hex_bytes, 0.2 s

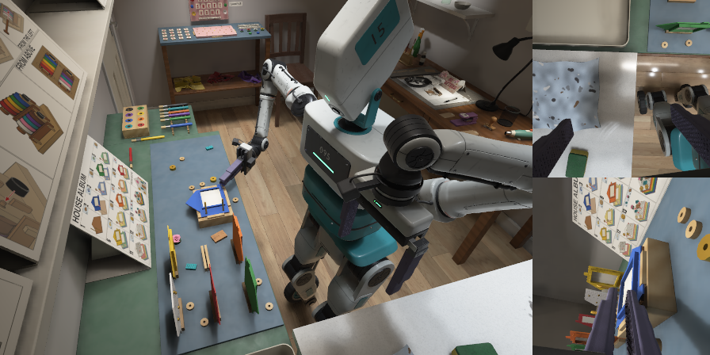R -141 833 941, -52 9 -85, -4 99 13, 12. L 204 509 367, 0 100 0, -45 0 89, 128. Base. Camera 912, 2 65 76, 100 -3 0

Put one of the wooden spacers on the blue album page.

818776801800800800B8C800800800800800800000800800800
